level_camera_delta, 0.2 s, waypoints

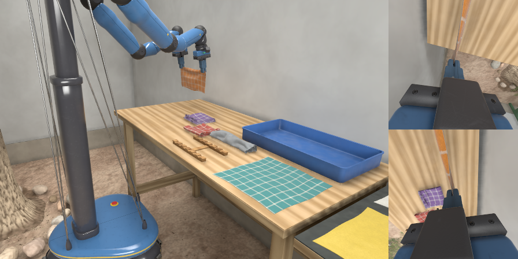R 59 221 1752, 12 99 9, 82 -15 55, 3. L -81 221 1955, 13 99 9, -82 15 -55, 3. Base. Camera 478, 0 32 95, 100 -1 0

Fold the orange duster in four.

R494505500500496499503 L486505495501496499502 B500500500
